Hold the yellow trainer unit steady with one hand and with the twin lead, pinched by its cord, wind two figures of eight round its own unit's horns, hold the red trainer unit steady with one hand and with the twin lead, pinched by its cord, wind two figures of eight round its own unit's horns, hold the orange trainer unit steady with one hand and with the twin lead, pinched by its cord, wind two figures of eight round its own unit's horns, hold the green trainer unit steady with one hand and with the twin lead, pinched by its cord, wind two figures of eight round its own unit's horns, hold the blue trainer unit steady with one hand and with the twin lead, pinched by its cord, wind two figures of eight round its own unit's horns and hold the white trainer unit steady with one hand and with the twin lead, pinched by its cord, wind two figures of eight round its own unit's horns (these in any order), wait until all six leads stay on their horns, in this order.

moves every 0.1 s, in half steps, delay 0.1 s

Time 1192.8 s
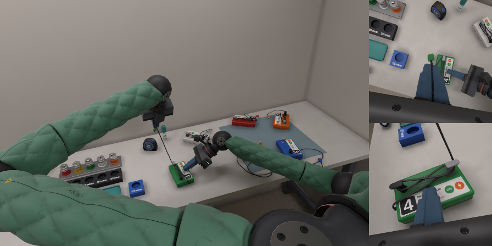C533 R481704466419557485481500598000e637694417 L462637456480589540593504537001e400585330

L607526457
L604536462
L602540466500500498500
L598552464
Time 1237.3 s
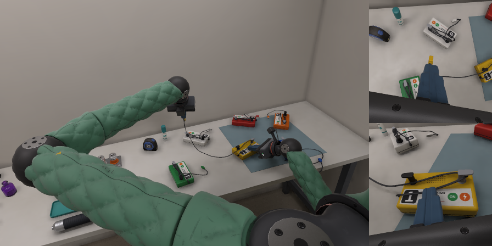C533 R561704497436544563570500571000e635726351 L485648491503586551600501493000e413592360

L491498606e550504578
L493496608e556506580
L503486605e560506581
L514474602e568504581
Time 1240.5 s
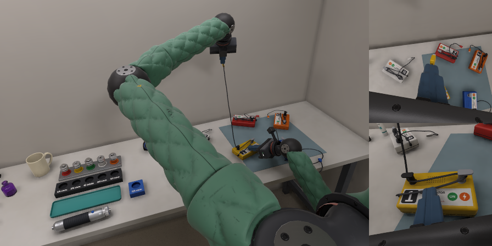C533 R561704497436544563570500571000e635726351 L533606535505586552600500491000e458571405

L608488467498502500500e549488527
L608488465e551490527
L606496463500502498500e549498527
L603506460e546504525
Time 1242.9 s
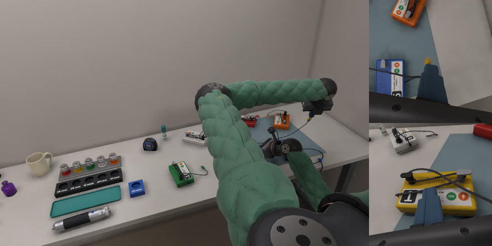C533 R561704497436544563570500571000e635726351 L633671506512586549599495485000e514600427

L500534498e510522499
hold
hold
hold
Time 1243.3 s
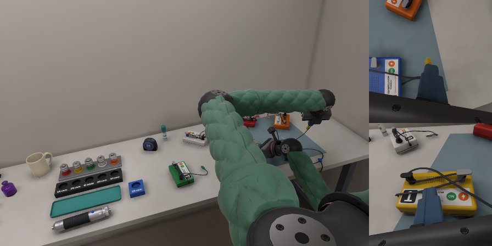C533 R561704497436544563570500571000e635726351 L634681506512586549599495485000e515605427

hold
hold
L498496498
L496496498
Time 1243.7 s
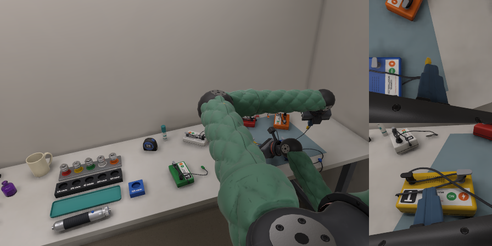C533 R561704497436544563570500571000e635726351 L634681506512586549599495485000e515605427

hold
hold
L498498498
hold
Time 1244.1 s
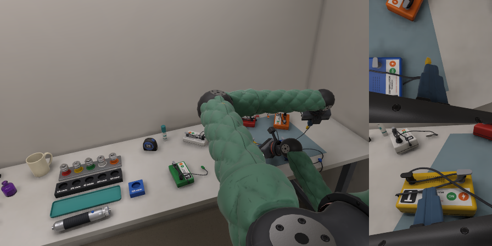C533 R561704497436544563570500571000e635726351 L633681506512586549599495485000e515605427

hold
hold
L487496527
L476494556
L466494579
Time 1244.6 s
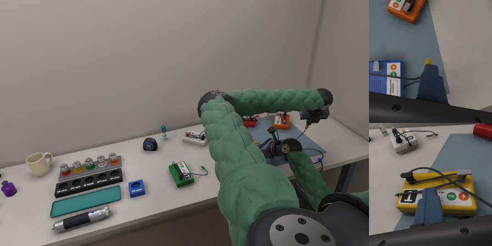C533 R561704497436544563570500571000e635726351 L632681510512586549599495485000e515605427

L463492591
L458492598
L460494596502498502500e544512502
L462494593e554512504
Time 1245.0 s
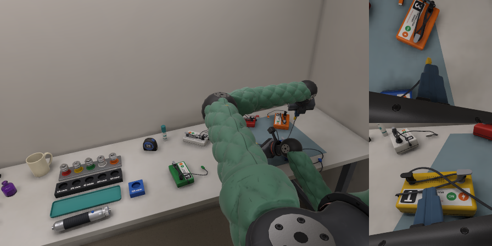C533 R561704497436544563570500571000e635726351 L625680527512586549599495485000e519607427

L460490594e556518500
L451490589e554522500
L442486580
L423482565
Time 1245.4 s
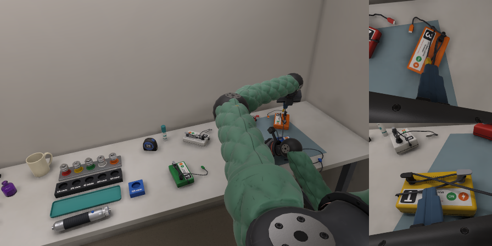C533 R561704497436544563570500571000e635726351 L615679550511586549599496486000e528609427

L409480547502498502500
L395480540
L402480536
L402480536e492502499
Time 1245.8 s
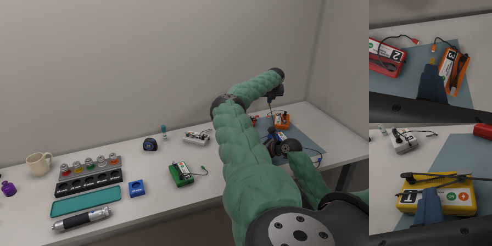C533 R561704497436544563570500571000e635726351 L597676561510586549599497486000e525609427

L400476536502498500500
L404470530
L405464520502498502500
L411448503
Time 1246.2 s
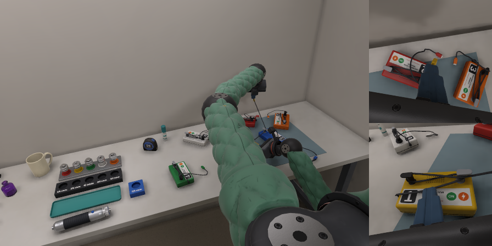C533 R561704497436544563570500571000e635726351 L577671568509586550599497487000e519608427

L417434485e435470491
L420428478
L424428476502500502500
L440442480
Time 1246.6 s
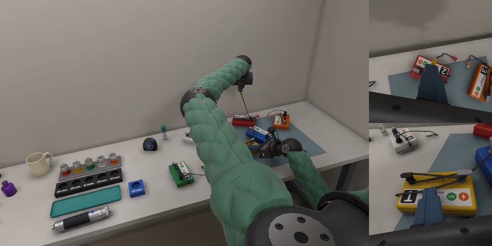C533 R561704497436544563570500571000e635726351 L561660567508586551599498488000e502600425

L453454485
L475476491
L492490495
L500498496
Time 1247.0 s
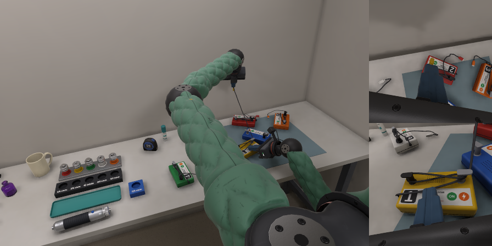C533 R561704497436544563570500571000e635726351 L551651564507586551599499488000e491596422

hold
hold
hold
hold
